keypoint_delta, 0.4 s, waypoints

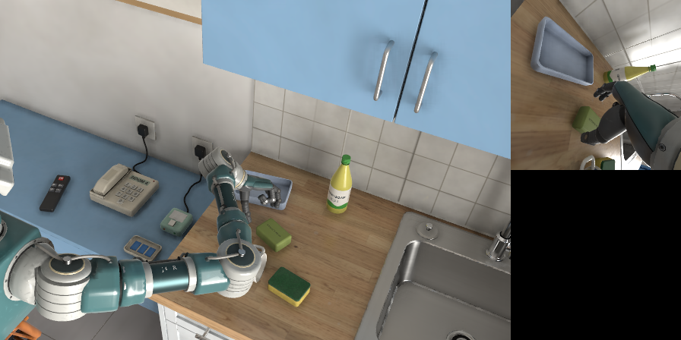R 63 1117 1028, 27 91 -32, 76 0 65, 80, tips 15 -1 124, 24 94 125, 6 94 125, -10 40 66, -22 39 59. Camera 2096, 3 68 73, 100 -4 0

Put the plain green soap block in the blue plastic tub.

R528511466499500500501500498t500500500i500500500m500500500r500500499l500500500
